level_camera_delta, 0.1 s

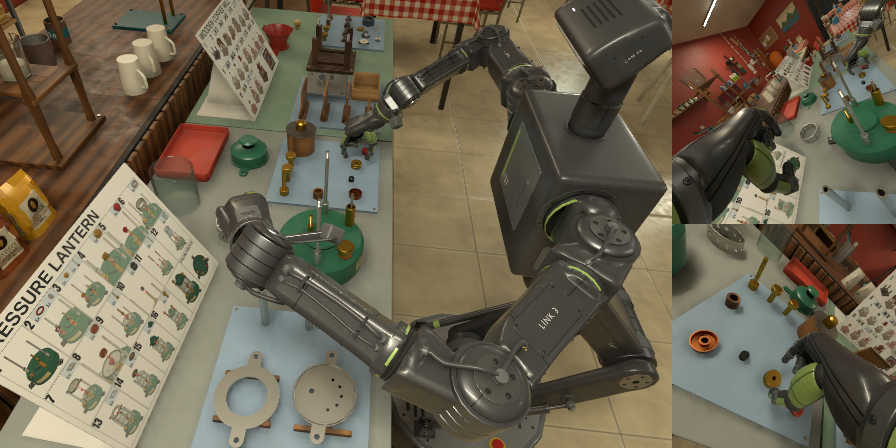R 97 766 1043, 0 100 0, -100 0 8, 29, tips 15 17 124, 15 77 125, 6 43 74, -10 40 66, -21 39 60. L -106 562 527, -11 93 35, 29 37 -88, 28, tips 16 -17 107, 16 -76 108, 6 -44 74, -10 -40 66, -21 -39 59. Base. Camera 808, 4 71 71, 100 -5 0

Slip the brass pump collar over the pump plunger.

R499501499t500500500m500500499r500500500l501500499 L500500500500500500501t500500500m500500499l499500500 B500500500
